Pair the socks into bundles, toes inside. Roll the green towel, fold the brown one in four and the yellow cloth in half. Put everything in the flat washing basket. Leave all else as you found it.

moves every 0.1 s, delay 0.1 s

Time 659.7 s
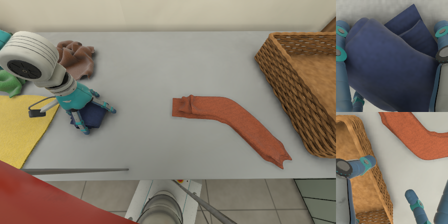C560 R582529292500600500447500585060t500463624i596500609m500536623r408500612e631471238 L433591303500600500400500493126t500573623i573500623m500427623r427500623e372502286 E520560

hold
hold
hold
Lt500499500i499500500m500501500r502500500
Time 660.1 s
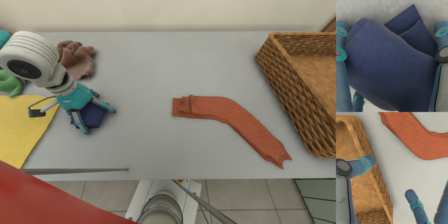C560 R582529292500600500447500585060t500463624i596500609m500536623r408500612e631471238 L433591303500600500400500493126t500573623i573500623m500427623r427500623e372502286 E520560

Lt500495502i492500503m500508503r508500503
Lt500498500i498500500m500502500r502500500
Lt500495502i492500503m500508503r508500503
Lt500491502i485500503m500515503r515500503
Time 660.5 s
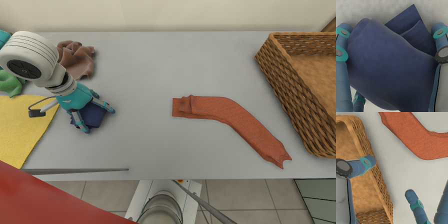C560 R582529292500600500447500585060t500463624i596500609m500536623r408500612e631471238 L433591303500600500400500493124t500569624i568500624m500431625r432500624e372502286 E520560

Lt500488503i481500504m500519504r519500504
Lt500485502i476500503m500524503r523500502
Lt500479501i466500499m500535499r532500498
Lt500485499i474500498m500527498r522500497
